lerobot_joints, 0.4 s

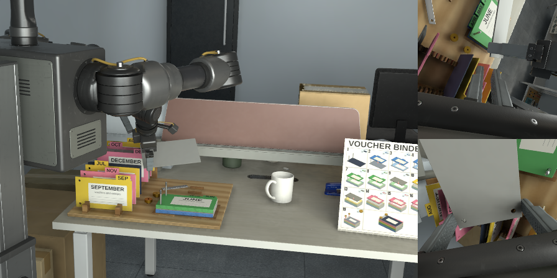R joints 93 18 -107 114 -58 -34 51, 536 -45 944, 47 27 -84, -64 -55 -54, 104. L joints 95 23 -103 83 -50 31 -73, 569 47 1012, -15 -59 -79, -75 -45 48, 14. Torso joints 767. Base. Camera -981 -974 1489, 87 41 -27, 43 -90 3
{"right_j1.pos": 92.6, "right_j2.pos": 17.7, "right_j3.pos": -107.2, "right_j4.pos": 113.8, "right_j5.pos": -57.9, "right_j6.pos": -33.6, "right_j7.pos": 50.7, "right_grip.pos": 95, "left_j1.pos": 95.2, "left_j2.pos": 23.0, "left_j3.pos": -102.5, "left_j4.pos": 82.6, "left_j5.pos": -49.7, "left_j6.pos": 31.0, "left_j7.pos": -72.9, "left_grip.pos": 13, "t1.pos": 767.4, "forward.pos": 0.0, "left.pos": 0.0, "turn_left.pos": 0.0}

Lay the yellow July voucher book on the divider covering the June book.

{"right_j1.pos": 93.4, "right_j2.pos": 15.5, "right_j3.pos": -106.6, "right_j4.pos": 103.1, "right_j5.pos": -65.7, "right_j6.pos": -15.7, "right_j7.pos": 57.4, "right_grip.pos": 86, "left_j1.pos": 101.6, "left_j2.pos": 22.2, "left_j3.pos": -109.7, "left_j4.pos": 94.9, "left_j5.pos": -53.1, "left_j6.pos": 19.5, "left_j7.pos": -76.0, "left_grip.pos": 13, "t1.pos": 766.3, "forward.pos": 0.0, "left.pos": 0.0, "turn_left.pos": 0.0}
